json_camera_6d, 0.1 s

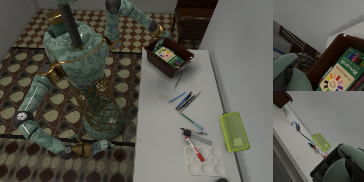R -120 264 770, 41 42 81, 88 -42 -22, 0, tips 18 37 68, 14 40 105, 5 36 63. L 160 -275 984, 0 51 86, -78 53 -32, 81, tips 13 22 97, 17 -100 98, 4 -101 99. Camera 1616, 0 -55 -83
{"right": {"position": [-0.120, 0.264, 0.770], "rotation": [-0.245, -0.804, 0.541, 0.879, -0.420, -0.225], "gripper": 0.000, "thumb": [0.018, 0.037, 0.068], "index": [0.014, 0.040, 0.105], "middle": [0.005, 0.036, 0.063]}, "left": {"position": [0.160, -0.275, 0.984], "rotation": [0.621, 0.674, -0.400, -0.784, 0.533, -0.319], "gripper": 0.081, "thumb": [0.013, 0.022, 0.097], "index": [0.017, -0.100, 0.098], "middle": [0.004, -0.101, 0.099]}}

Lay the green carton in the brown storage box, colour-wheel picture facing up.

{"done": true}
